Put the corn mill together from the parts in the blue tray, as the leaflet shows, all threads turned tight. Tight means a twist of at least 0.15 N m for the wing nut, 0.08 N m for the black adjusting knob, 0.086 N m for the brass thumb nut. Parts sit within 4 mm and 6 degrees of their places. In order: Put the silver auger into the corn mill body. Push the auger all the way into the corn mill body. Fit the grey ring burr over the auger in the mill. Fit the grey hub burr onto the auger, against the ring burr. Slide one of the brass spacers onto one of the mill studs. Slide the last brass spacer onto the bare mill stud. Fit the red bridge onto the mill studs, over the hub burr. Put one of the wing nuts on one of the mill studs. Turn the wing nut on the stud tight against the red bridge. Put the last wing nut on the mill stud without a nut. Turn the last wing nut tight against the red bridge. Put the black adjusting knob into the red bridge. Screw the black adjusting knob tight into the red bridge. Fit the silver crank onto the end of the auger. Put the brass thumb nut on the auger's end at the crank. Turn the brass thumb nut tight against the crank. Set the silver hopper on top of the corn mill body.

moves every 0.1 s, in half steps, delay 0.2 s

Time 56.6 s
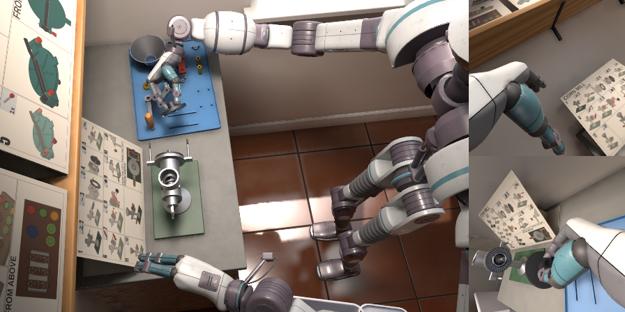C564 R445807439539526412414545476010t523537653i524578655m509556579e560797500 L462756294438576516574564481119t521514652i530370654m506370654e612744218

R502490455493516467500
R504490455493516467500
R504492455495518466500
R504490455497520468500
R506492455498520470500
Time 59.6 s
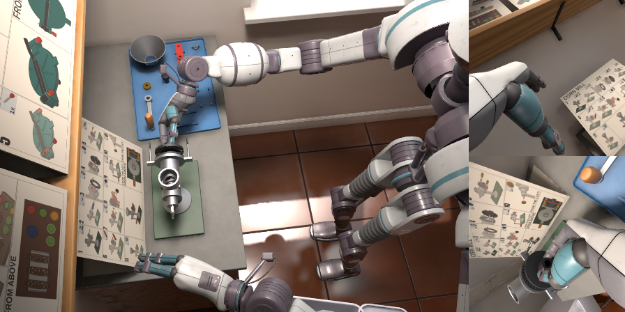C564 R448802400504496400451587494010t524537653i524578655m509556579e567808491 L462756294438576516574564481119t521514652i530370654m506370654e612744218

R502500488
R503500490
R503498490
R503498490
R503498490
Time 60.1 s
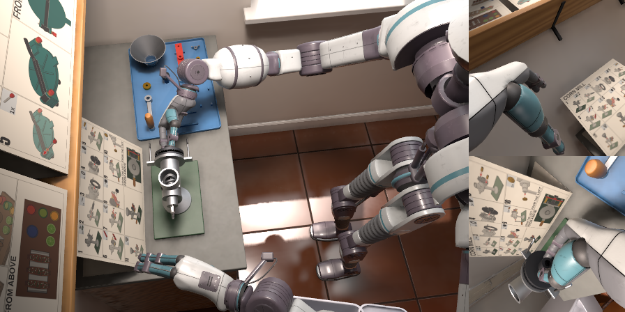C564 R448802397504496400450587494010t524537653i524578655m509556579e567808490 L462756294438576516574564481119t521514652i530370654m506370654e612744218

R501498492
R501498494
hold
hold
hold
R501500494t501515496i502484495
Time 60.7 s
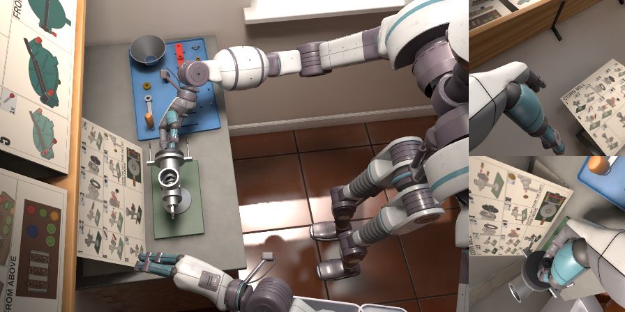C564 R448802396504496400450587494010t523537653i523579655m509556579e567809489 L462756294438576516574564481119t521514652i530370654m506370654e612744218

Rt500503499i500497499
Rt500499500i500501500
hold
R501500496t500499500i500499500
Rt500499500i501500500
Rt501495500i500503500
Rt500492500i499509499m500499506
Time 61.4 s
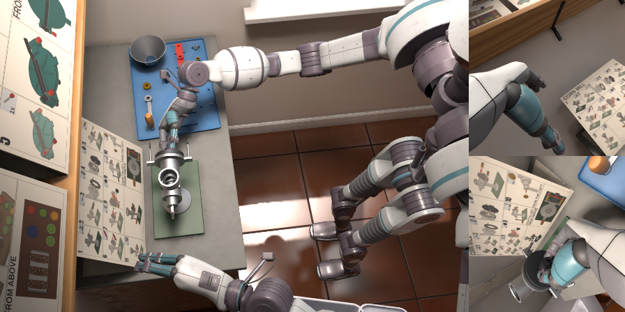C564 R448802396504496400450587494013t523535653i524581655m509556579e567809489 L462756294438576516574564481119t521514652i530370654m506370654e612744218

Rt499492500i498511499m500500507
Rt498493501i498510499m500500507
Rt498493501i499503500m500500507
Rt498494501i500498500m500499506
R502500500m500499505
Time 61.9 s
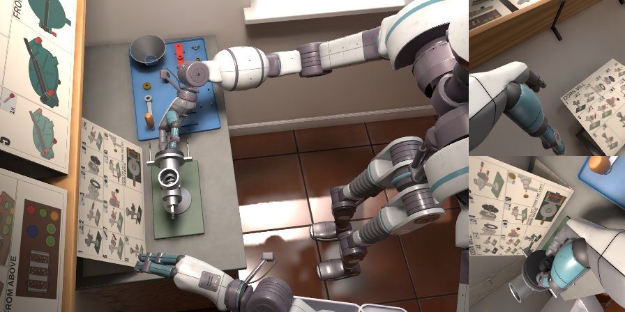C564 R448802396504495400450587494027t522526653i522592654m509555589e567809489 L462756294438577516574564481119t521514652i530370654m506370654e612744218

R501500506t498496500m500500502
R501502518502500502500m500500501
R499502536503498504500t500502500
R500504557503496506500t501504500
R501506577503492508500
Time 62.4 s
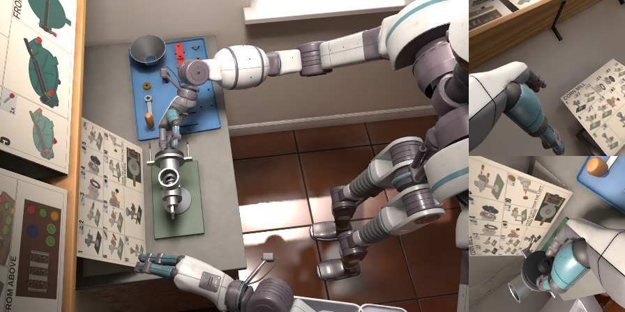C564 R449802399505496400449586494029t520523653i522590654m509555592e567808491 L462756294438576516574564481119t521514652i530370654m506370654e612744218

R507506588504488512500
R509508592505484518500
R511508589507482521500
R510508583507482523500
R509506575508482525500
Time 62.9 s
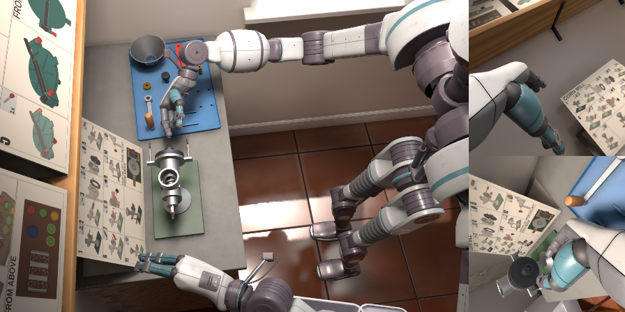C564 R451805421516502401440579492026t521526653i522590654m509555592e571804501 L462756294438576516574564481119t521514652i530370654m506370654e612744218

R508508568510480527500
R507504562510478529500
R506502558511478531500
R508504555511480531500
R508504555513482531500
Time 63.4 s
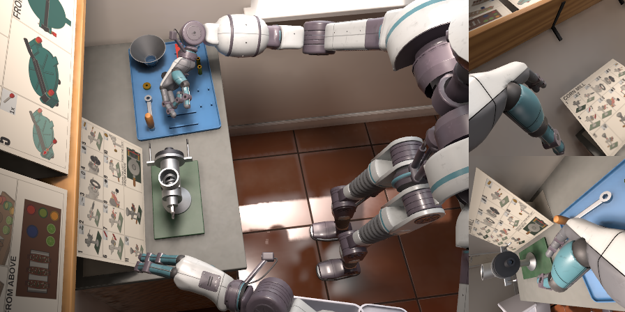C564 R454807441532518407422560484026t521526653i522590654m509555592e571799507 L462756294438576516574564481119t521514652i530370654m506370654e612744218

R508502555513482531500
R507500551515484530500
R509502549515486532500
R509502549517488532500
R511502549517490532500
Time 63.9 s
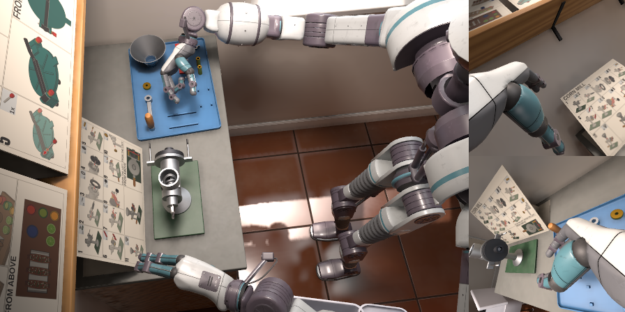C564 R456808454537537415411541479026t521526653i522590654m509555592e573796512 L462756294438576516574564481119t521514652i530370654m506370654e612744218

R511500547517492532500
R511502547519492532500
R511502547519492532500
R511500545519492532500
R511502545520496529500
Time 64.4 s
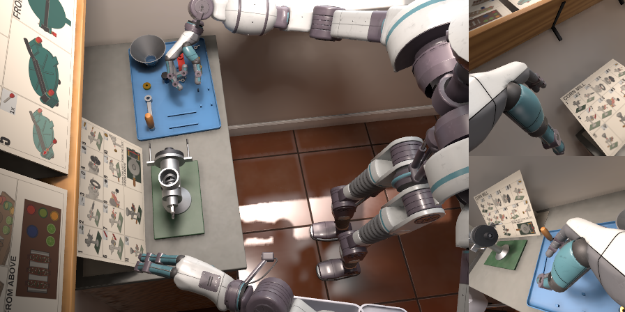C564 R458810468527562427404514476026t521526653i522590654m509555592e579794518 L462756294438576516574565481119t521514652i530370654m506370654e612744218

R512502543524498525500
R512502543525502521500
R512502541529506518500
R512502541531510516500
R512502539532512513500
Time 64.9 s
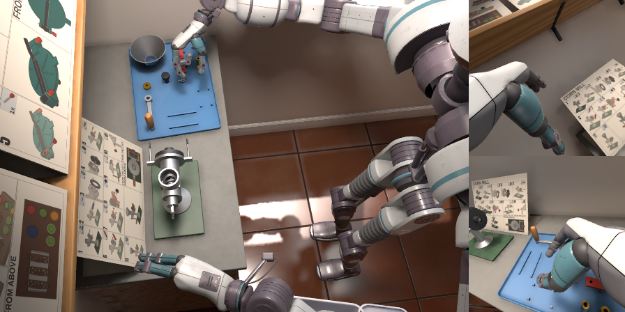C564 R461811480512582444402500479026t521526653i522590654m509555592e589791525 L462756294438576516574565481119t521514652i530370654m506370654e612744218

R511504537534514511500
R509506533534514509500
R508508529535514507500
R508512525535512503500
R505514521534512499500
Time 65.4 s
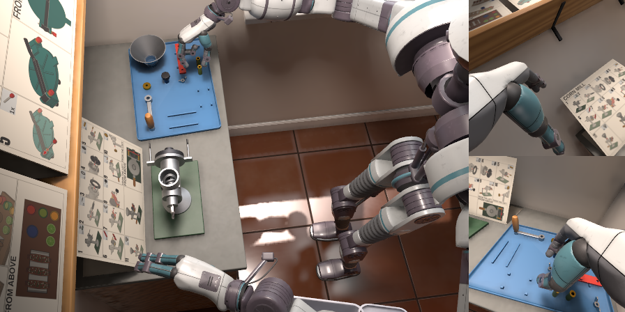C564 R463814489500595467401496490026t521526653i522590654m509555592e599785533 L462756294438576516574565481119t521514652i530370654m506370654e612744218

R503520522534512497500
R503522524530512498500
R505524523524510497500
R505524523518506497500
R503520522512504498500
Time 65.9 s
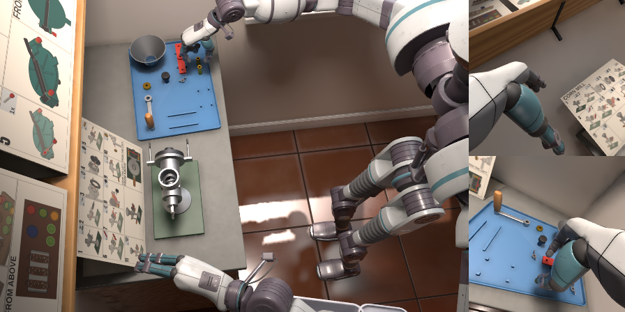C564 R464819497499600496400499500026t521526653i522590654m509555592e599781536 L462756294438576516574564481119t521514652i530370654m506370654e612744218

R503516518506502499500
R502510512
R501506506
hold
hold
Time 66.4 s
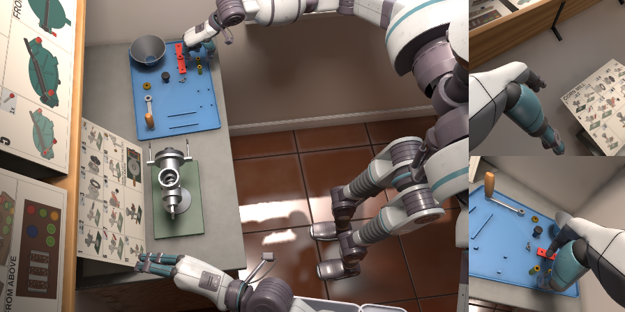C564 R464823501500600500400500502026t521526653i522590654m509555592e600781536 L462756294438576516574564481119t521514652i530370654m506370654e612744218

R502506498t500503500i500499500
R501512496t500505500i500496501
R501520494
R499526494t500505500i500495500
R501530494t500504500i501494500
R501530496t500504500i501493500
